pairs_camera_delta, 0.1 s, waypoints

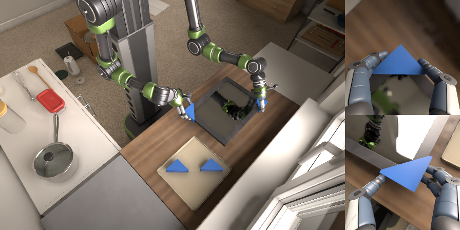R 88 -27 1107, 57 54 63, -21 83 -52, 74, tips 0 -42 146, 12 53 146, -12 44 147. L 482 -63 1130, 38 51 77, -6 85 -53, 70, tips 0 42 146, 12 -38 147, -12 -53 146. Base. Camera 1869, 0 -53 -85

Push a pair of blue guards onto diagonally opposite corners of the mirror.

R: position x=-4 y=+1 z=-2 rotation rx=+0.1 ry=+0.4 rz=-1.2 grip=-15 thumb thumb_x=+0 thumb_y=+3 thumb_z=+1 index index_x=+0 index_y=-38 index_z=-3 middle middle_x=+0 middle_y=-5 middle_z=+0 | L: position x=+5 y=+1 z=+2 rotation rx=+0.2 ry=-1.2 rz=-0.7 grip=-20 thumb thumb_x=+0 thumb_y=-9 thumb_z=-1 index index_x=+0 index_y=+5 index_z=-1 middle middle_x=+0 middle_y=+16 middle_z=+0 | base forward=+0 left=+1 turn_left=+0.0
